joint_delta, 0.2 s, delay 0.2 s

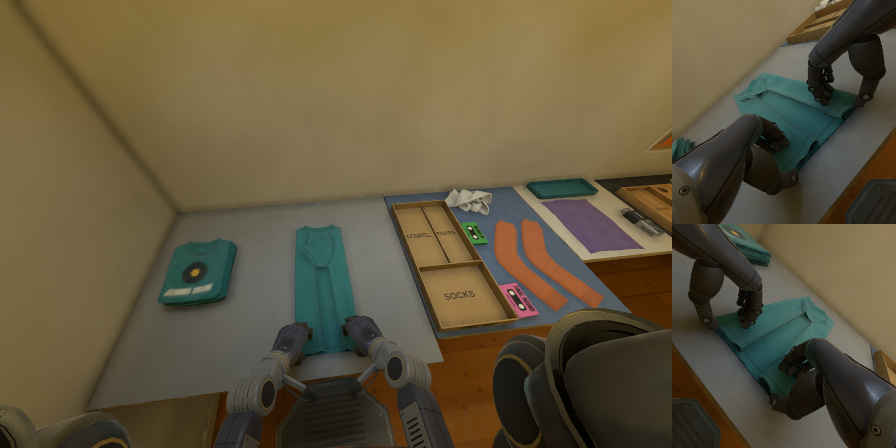R joints 21 -45 -17 112 24 -36 -46, 267 -79 24, 6 13 -99, 94 34 10, 37, tips 15 21 124, 21 73 125, 4 73 125, -13 73 121, -28 75 109. L joints 7 -41 -18 111 11 -32 -24, 271 57 24, 6 -14 -99, -93 36 -11, 37, tips 15 -21 124, 21 -73 125, 4 -73 125, -12 -73 122, -28 -76 109. Torso joints 682. Base. Camera 107 -10 740, 65 -9 -76, -14 -99 0

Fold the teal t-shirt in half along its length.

R495510503478509513496499t500500500i500500499m500500500r500500500l500500500 L495508504478507514498499t500500500i500500500m500500500r500500500l500500500
